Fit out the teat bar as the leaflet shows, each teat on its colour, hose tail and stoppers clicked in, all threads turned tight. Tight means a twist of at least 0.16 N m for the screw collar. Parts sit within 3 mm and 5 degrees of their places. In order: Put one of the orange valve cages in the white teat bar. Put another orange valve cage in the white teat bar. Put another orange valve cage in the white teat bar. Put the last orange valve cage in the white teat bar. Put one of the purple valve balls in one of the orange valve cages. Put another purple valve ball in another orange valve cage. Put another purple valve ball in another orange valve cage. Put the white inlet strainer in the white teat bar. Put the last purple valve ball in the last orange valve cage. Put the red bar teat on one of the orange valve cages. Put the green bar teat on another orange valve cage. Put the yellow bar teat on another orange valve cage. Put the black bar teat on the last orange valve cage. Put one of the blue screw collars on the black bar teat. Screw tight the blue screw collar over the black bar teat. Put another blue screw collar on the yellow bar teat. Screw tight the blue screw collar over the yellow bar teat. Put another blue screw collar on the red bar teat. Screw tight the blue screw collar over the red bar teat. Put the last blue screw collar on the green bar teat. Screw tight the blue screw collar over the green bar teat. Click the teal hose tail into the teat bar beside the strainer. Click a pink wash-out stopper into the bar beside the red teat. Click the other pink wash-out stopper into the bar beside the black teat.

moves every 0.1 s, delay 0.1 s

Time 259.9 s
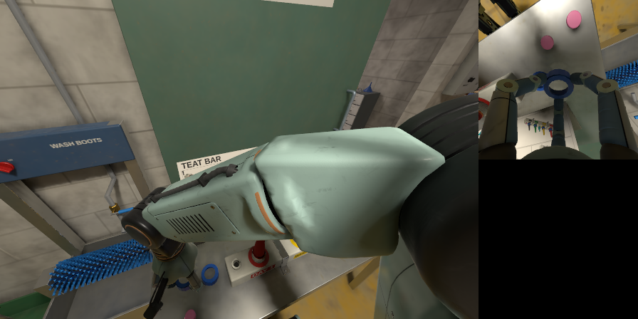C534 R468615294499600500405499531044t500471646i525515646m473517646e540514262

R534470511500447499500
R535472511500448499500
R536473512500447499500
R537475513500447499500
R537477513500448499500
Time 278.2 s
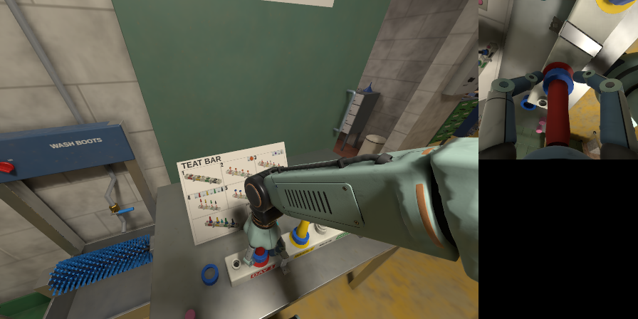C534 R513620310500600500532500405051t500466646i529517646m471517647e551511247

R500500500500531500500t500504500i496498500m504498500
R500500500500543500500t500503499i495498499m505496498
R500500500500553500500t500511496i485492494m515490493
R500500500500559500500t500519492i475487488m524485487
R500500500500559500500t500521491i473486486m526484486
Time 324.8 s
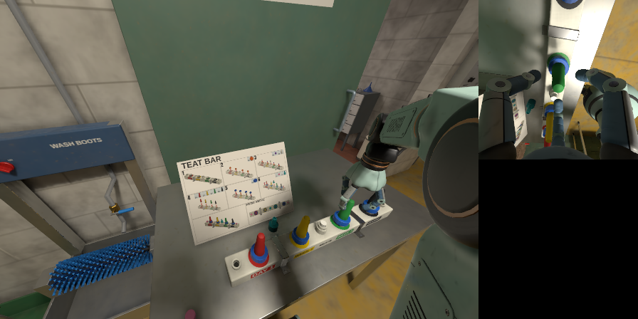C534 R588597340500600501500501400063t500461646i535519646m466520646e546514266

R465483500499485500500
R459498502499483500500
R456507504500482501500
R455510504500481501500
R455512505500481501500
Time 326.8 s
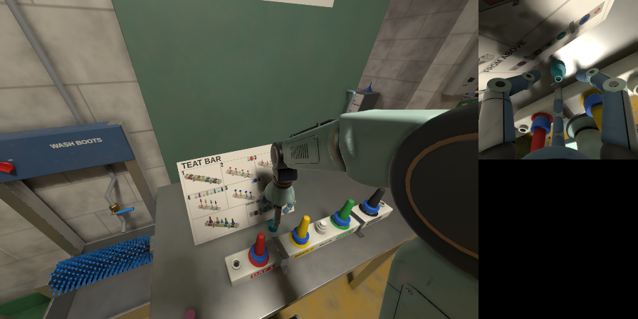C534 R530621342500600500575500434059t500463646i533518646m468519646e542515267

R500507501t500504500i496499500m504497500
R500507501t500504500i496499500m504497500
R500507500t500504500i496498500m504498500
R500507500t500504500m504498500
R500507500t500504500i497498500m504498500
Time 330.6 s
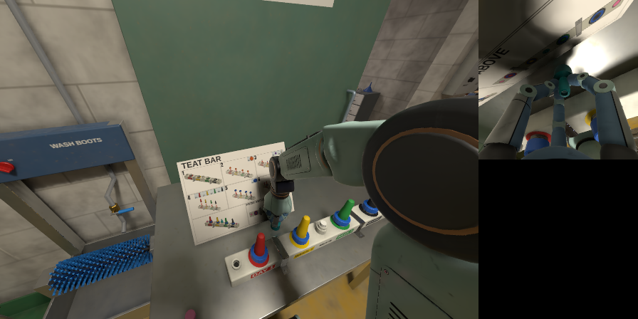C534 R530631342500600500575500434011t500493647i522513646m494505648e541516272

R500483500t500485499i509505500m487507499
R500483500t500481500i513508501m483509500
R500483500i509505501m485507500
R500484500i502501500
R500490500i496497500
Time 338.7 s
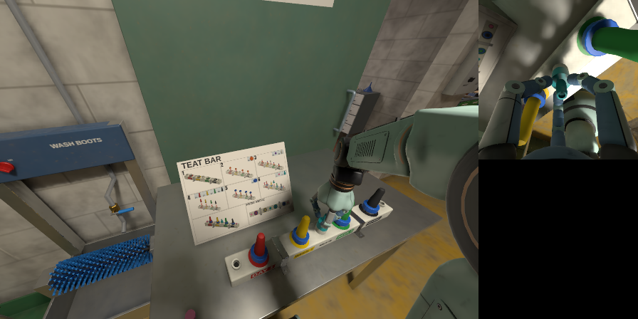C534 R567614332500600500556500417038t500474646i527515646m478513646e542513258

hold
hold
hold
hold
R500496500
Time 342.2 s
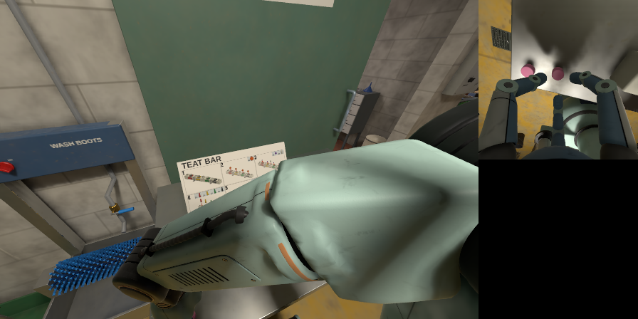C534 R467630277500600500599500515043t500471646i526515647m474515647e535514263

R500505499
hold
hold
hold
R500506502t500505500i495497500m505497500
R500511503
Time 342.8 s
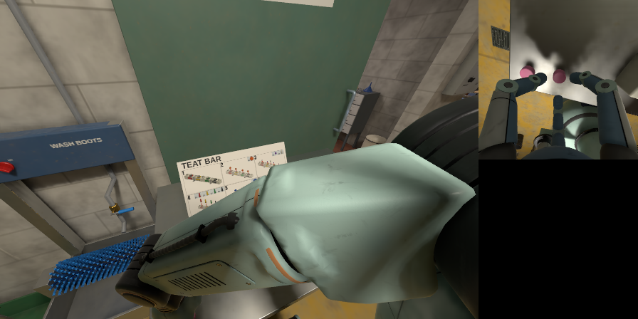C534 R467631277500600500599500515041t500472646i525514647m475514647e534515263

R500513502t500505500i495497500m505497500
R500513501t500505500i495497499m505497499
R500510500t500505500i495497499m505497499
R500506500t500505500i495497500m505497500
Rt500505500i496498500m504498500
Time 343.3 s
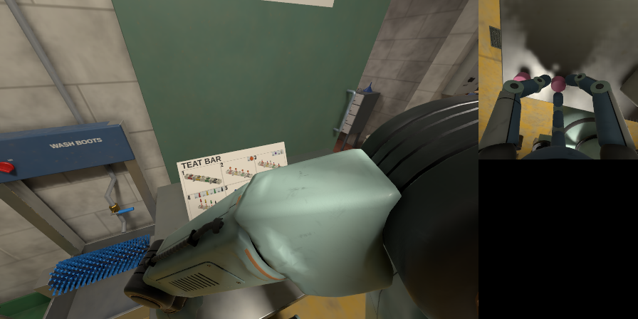C534 R467636278500600500599500515025t500479646i517510646m482510646e530516265

R500501500t500502500i500501500m500501500
Rt500503499i496498498m504498498
Rt500506497i491495496m508495496
R501499500t500508496i488493494m511493494
R502491501
R504481503
R512473511i490494495
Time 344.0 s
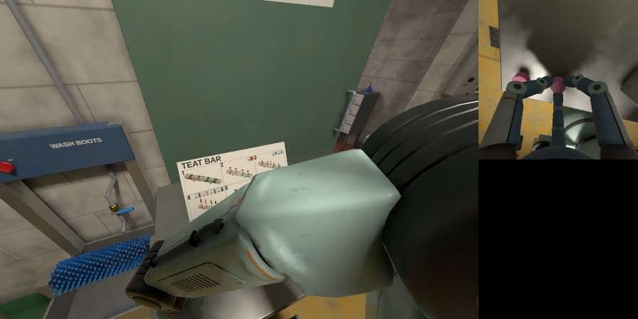C534 R468634278500600500599500515020t500482646i515509646m484509646e534515264

R521469519
R528472525
R534475529
R537480531
R537484533
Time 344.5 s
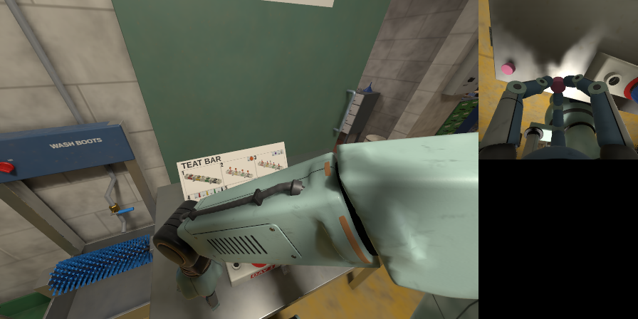C534 R483619292499600500599501515020t500482646i516509646m484509646e550512256

R532491529
R528497525
R518502516
R510505509
R504505504
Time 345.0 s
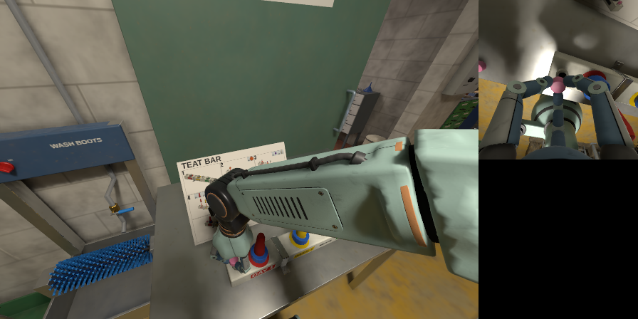C534 R495617303499600500599501516020t500482646i516509646m484509646e551511252

hold
hold
hold
R500504499
R500508499
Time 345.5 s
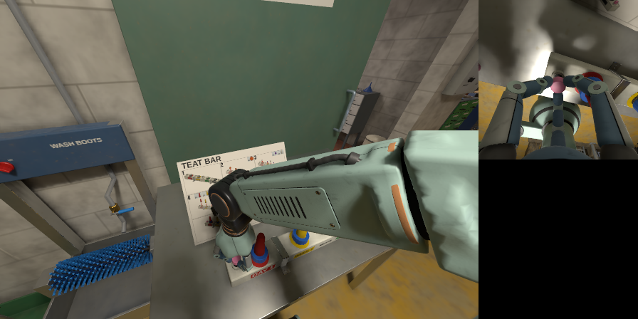C534 R496618304500600500599500515020t500482646i516509646m484509646e551511252

R500510499
R500509500
R500506500
R500502500
hold
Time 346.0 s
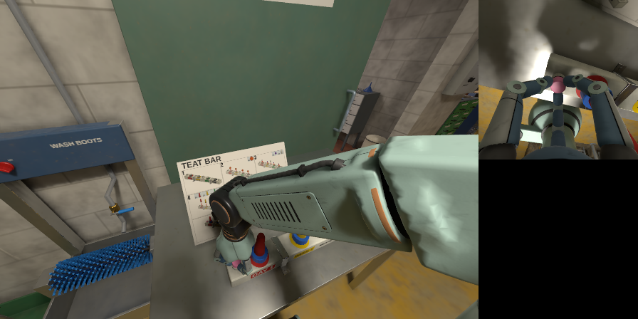C534 R496622303500600500599500515020t500482646i516509646m484509646e549512254

hold
R500501500t500518491i477488485m523488486
R500503500t500531479i463479467m537479468
R500504500t500538469i456475451m544475452
R500506500
R501508500t500536471
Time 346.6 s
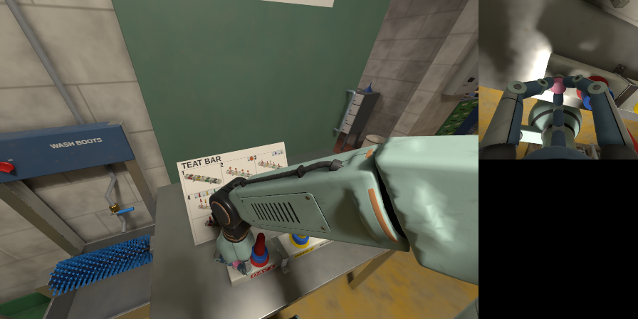C534 R496623304500600500599500515017t500485644i514509645m485510645e549512254

R501509500i457475453
R501511500t500536472
R501512500
R501513500
R501514500
hold
R501514500
Rm543474455
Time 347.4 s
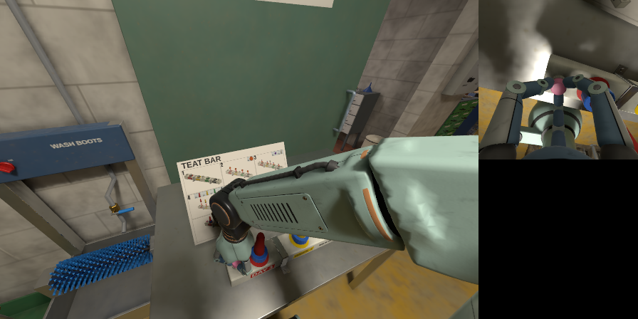C534 R495623304499600500599501515017t500484644i514508644m485509644e548512255

hold
hold
R500511500
R500507500
R500503500
R500500500
R500499500
R500499500
R500498500
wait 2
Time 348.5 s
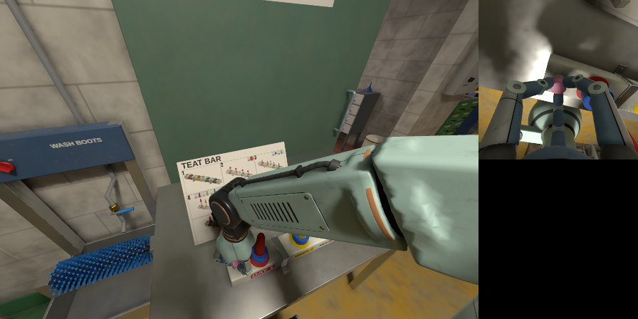C534 R496623304500600500599500515018t500484644i515509645m484509645e549512254

R500499500t500521488i473485481m527484481
Rt500499500i499500500m501500500
R500500500t500498500i501501500m499501500
R500499500t500497500i503502500m497502500
R500494500t500492500i508504500m493504500
R499487499500499500500t500489501i510505500m491505500
R492480493500497500500t500492501i507504501m494503501
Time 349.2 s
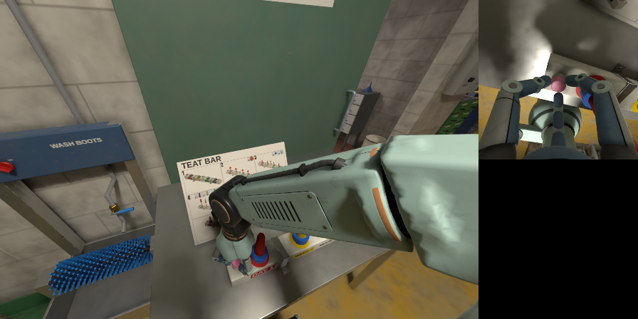C534 R496620303500600500599500516036t500474645i522513645m477513646e550512253

R484477487500495500500t500496501
R474484479500493500500t500499501
R465494473499492500500
R461504470499492500500
R461510469499492500500
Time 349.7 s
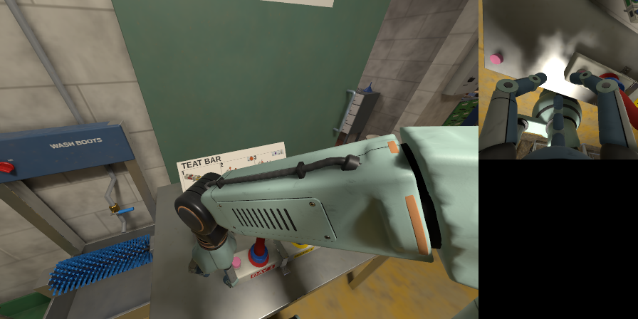C534 R481614292500600500596500528043t500471647i526515646m474515646e550512256

R462514469499492500500
R463517471500492501500
R463520471500492501500
R465522472499492501500
R470522476499494501500
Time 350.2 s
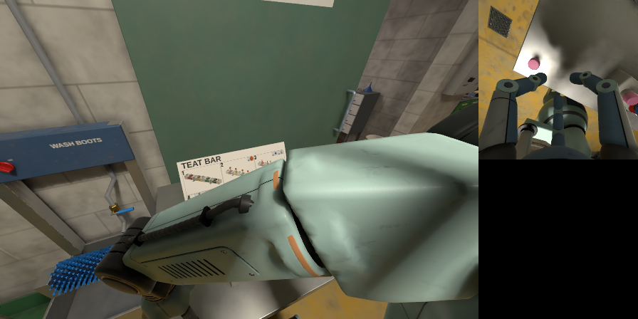C534 R461623276501600501591499542043t500471647i526515646m474515646e534514263

R476520481499495501500
R485516488499496501500
R492512493500497501500
R497506497
hold
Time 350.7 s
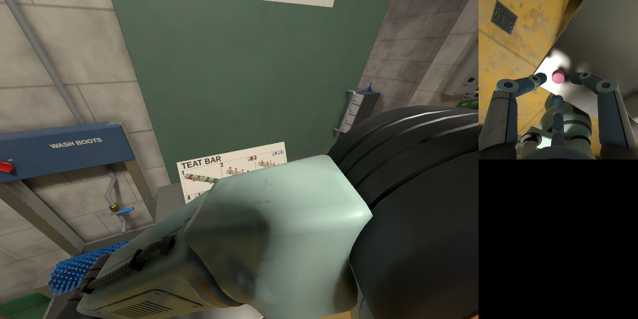C534 R454630269500600500588500548043t500471647i526515646m474515646e525517264

hold
hold
R500506501t500505500i496498500m504498500
R501512501
R501514500t500505500i496498500m504498500
R500513499t500505500i496498500m504498500
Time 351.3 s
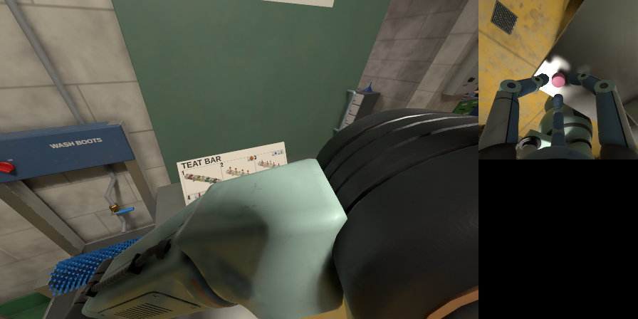C534 R454635269500600500588500548033t500476647i522513646m478513646e523518264

R500510500t500505500i496498500m504497500
R500506500t500505500i496498500m504497500
R500503500t500505500i496497500m504497500
Rt500505500i496497500m504498500
Rt500501500i500499500m501500500
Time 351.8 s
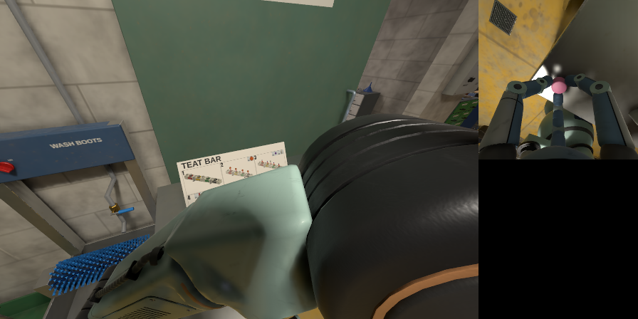C534 R454637269500600500588500548022t500482647i517510647m483510647e521518265

Rt500503498i496498498m505497498
R500499501t500506496i492495495m509495495
R501490503t500509496i489494494m511493494
R503481507
R510477520500501499500m510494495
R517478533500503499500
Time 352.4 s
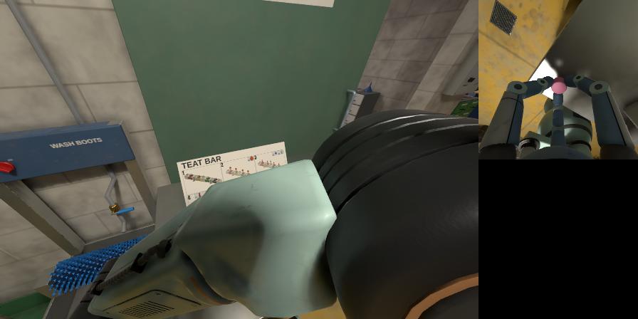C534 R455632272500600500588500548020t500483646i516510646m484509646e526517265

R523481543500503500500
R526486546500503500500
R528490546500504499500
R529492547500504499500
R531493546501504500500
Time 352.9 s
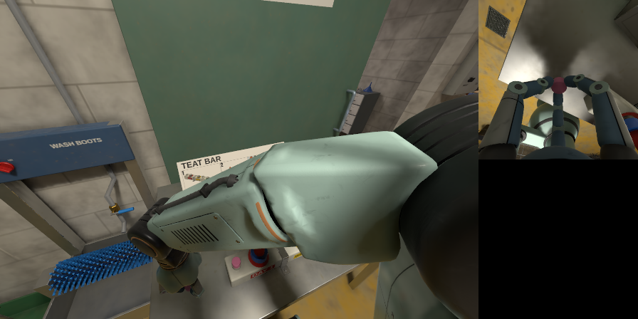C534 R468624295500600499591500542020t500483646i516510646m484509646e536515265

R532493544501504500500
R535493543501505499500
R537494542501505499500
R540494539501505499500
R543494536500505499500
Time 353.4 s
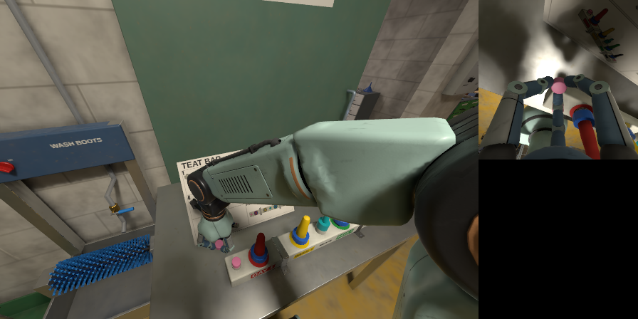C534 R489619321499600499594501533020t500483646i516510646m484509646e540514264

R544493532501505499500
R547493530501506499500
R549493527501506499500
R550492525500505499500
R550492522500505499500
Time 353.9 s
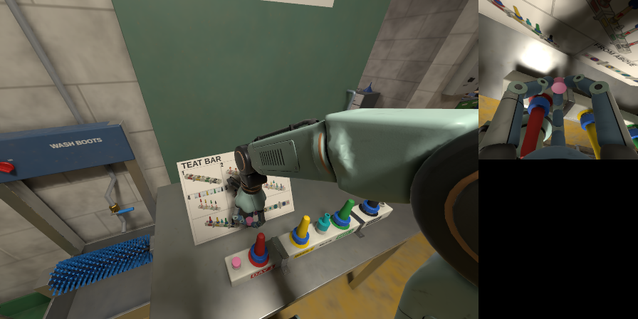C534 R514615337499600499597501524020t500483646i516510646m484509646e542514264

R551492521500505499500
R551491520501505499500
R552491520501505499500
R552491521500504499500
R551491522500504499500
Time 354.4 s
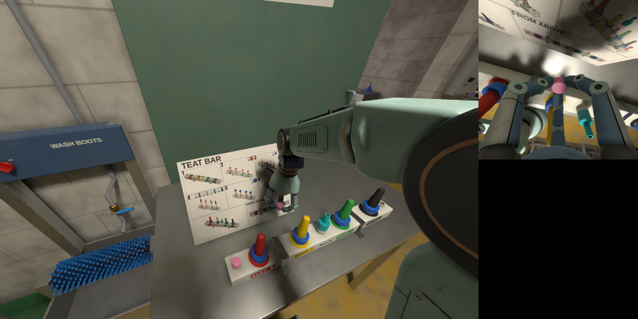C534 R542610348499600500599501515020t500483646i516510646m484509646e543515268

R551491523500504499500
R550491522500504499500
R549491522500504499500
R550491523500504499500i491494496m511495495
R551491523500504499500
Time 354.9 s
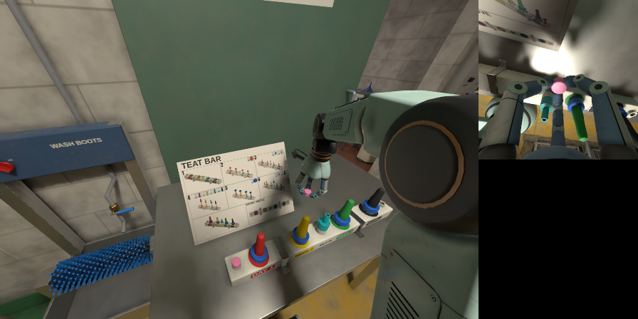C534 R566606359499600500600501508020t500483646i516510646m484509646e548519280

R551492521500504499500
R551492519500504499500
R551493517500504499500
R553494514501505499500
R554495510501506499500
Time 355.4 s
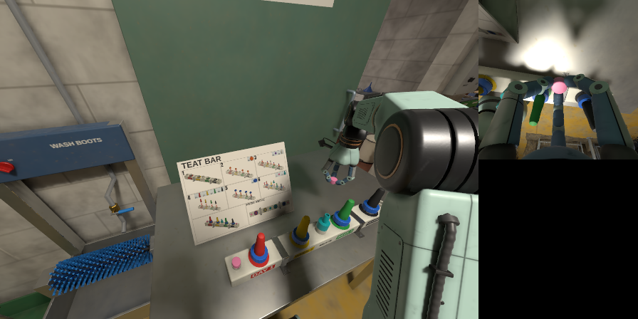C534 R597601371500600500600500499020t500483646i517510646m484510646e560526293

R555497504500507499500
R554501499500508500500
R553505492500509500500
R551509486500509499500
R547516481500510499500
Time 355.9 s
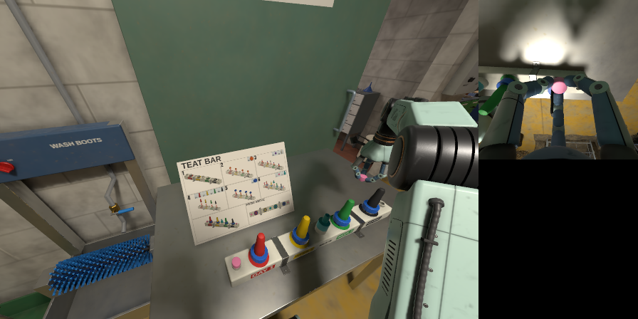C534 R624602370499600499599501486020t500483646i517510646m484510646e576534299

R543524478500510499500
R531528482500507499500
R518529487500504499500i490495495m510493495
R509523493
R503516497500501500500
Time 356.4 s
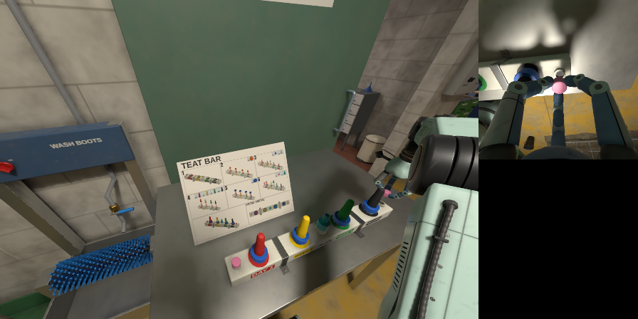C534 R642616361500600500596500473020t500483646i516510646m484509646e583537298

R500508499
hold
hold
hold
R499505500
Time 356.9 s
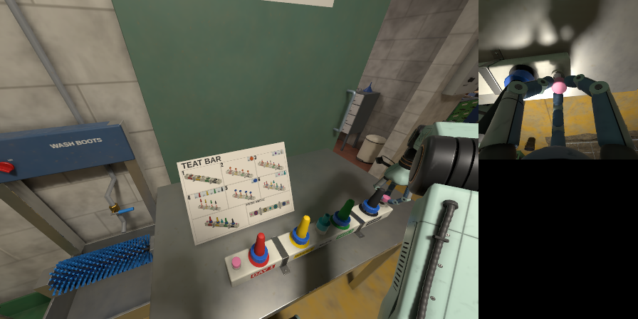C534 R642618360500600500596500472020t500483646i516510646m484509646e583537299

R498509500
R499511500
R500510500
R500506500
hold
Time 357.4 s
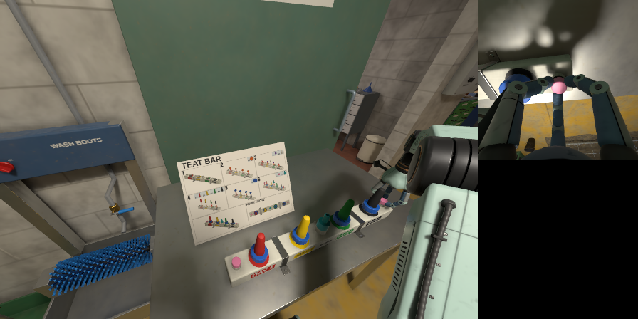C534 R641623360500600500596500472020t500483646i516510646m484509646e583538299

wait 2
R500501500t500518490i478487487m523488486
R500503500t500531479i464479470m537479468
R500504500t500538468i456474453m544475451
R500506500t500538469m544475452
R500508500t500537470
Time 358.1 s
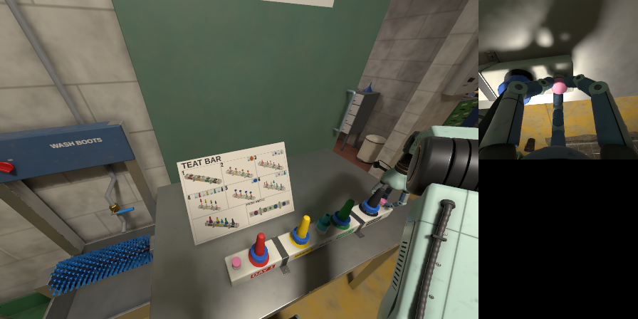C534 R641624360500600500596500472018t500485644i515510645m485509645e584538299

R501510500t500536471
R501511500500500500500
R501513500
R501514500
R501515501
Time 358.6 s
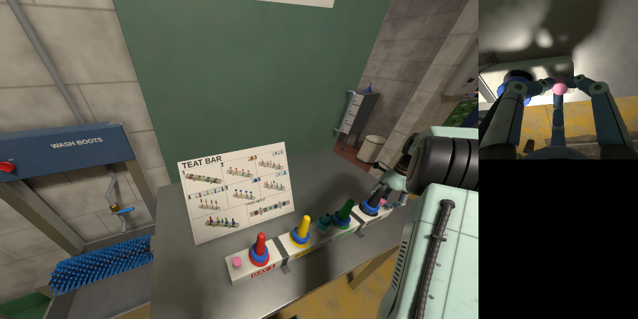C534 R641624361501600501596499473017t500486644i515510645m485509645e584538300

hold
hold
R501511500
R500508500
R500504500
R500501500
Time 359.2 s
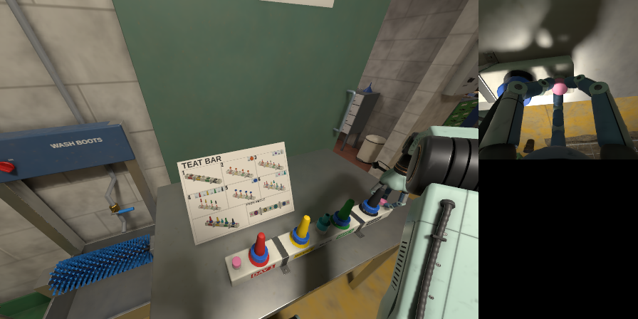C534 R641624360501600500596499473017t500486644i515510645m485509645e583538299

R500499501
R500498501
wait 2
R500499500t500521488i473484481m527484481
Rt500499500i499500500m501500500
Rt500498500i501501500m499501500
R500499500t500497500i503502500m497502500
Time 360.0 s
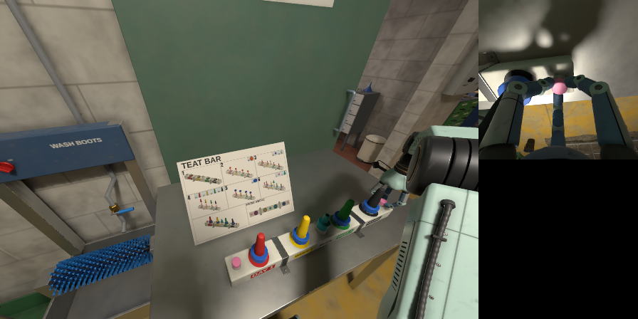C534 R641624360500600500596500472021t500484645i516511646m483509646e583538299

R500493501t500489500i509504500m492505500
R500485501t500479501i517509500m483510500
R498475504t500483502i514506501m487508501
R497466507i508504501
R496458511
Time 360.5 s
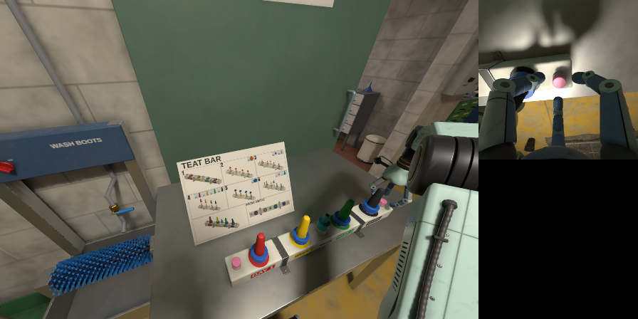C534 R640613362500600500596500472058t500463647i532519646m468519647e582537298

R495452513t500499500
R494451515
R494452515
R495459513
R496466511
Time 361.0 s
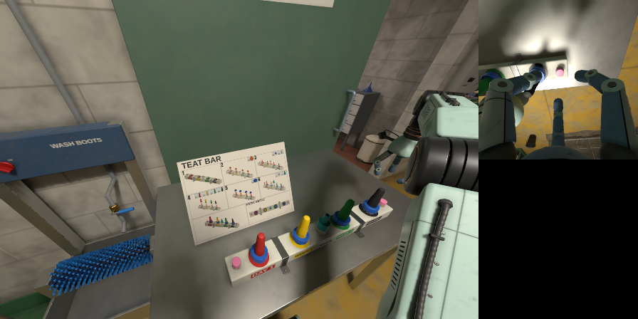C534 R638590369500600500596500473060t500462647i533519647m467519647e585541302

R497477508
R498486505501500500500
R499493503
hold
hold
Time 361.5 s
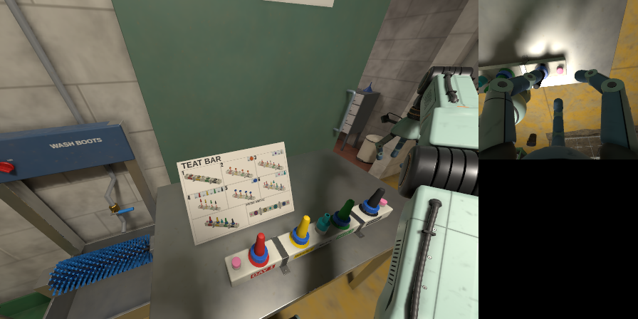C534 R636580372501600501596500472060t500462647i533519647m467519647e588546305

hold
hold
hold
hold
hold
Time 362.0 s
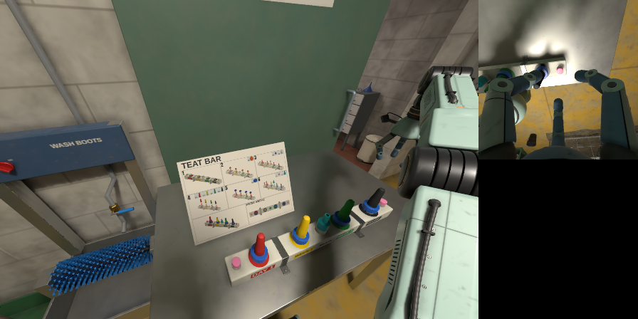C534 R636580372500600501596500472060t500462647i533519647m467519647e588546305

hold
hold
hold
hold
hold
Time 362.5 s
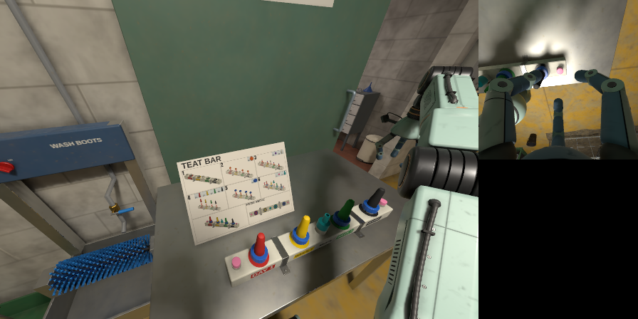C534 R636580372500600501596500472060t500462647i533519647m467519647e588546305

done
